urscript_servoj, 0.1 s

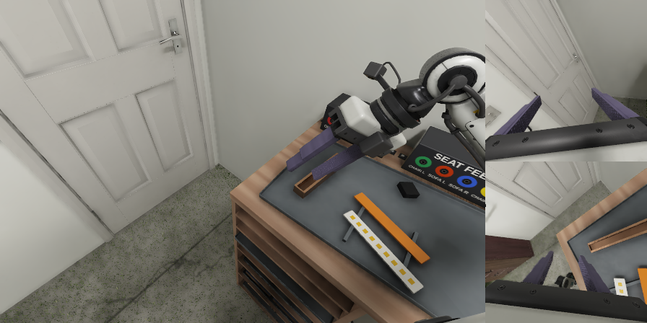R joints 30 55 -11 122 -93 93 51, 422 -217 147, 23 50 -83, -6 -85 -53, 65. L joints -12 54 58 141 -106 73 -10, 430 389 350, 95 -14 -28, -25 -88 -40, 128. Torso joints 385. Base. Head -13 46. Camera 148 -18 493, 68 -16 -72, -22 -97 0
servoj([0.5164, 0.9610, -0.1939, 2.1333, -1.6216, 1.6215, 0.8969]) # right
rq_move(126) # right
servoj([-0.2051, 0.9415, 1.0207, 2.4613, -1.8448, 1.2723, -0.1816]) # left
rq_move(0) # left
set_torso([0.385])
set_base([0.000, 0.000, 0.0000])
set_head([-0.2263, 0.8041])

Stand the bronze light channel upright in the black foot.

servoj([0.5742, 0.9572, -0.2528, 2.0755, -1.6587, 1.6686, 1.0088]) # right
set_head([-0.2247, 0.8034])
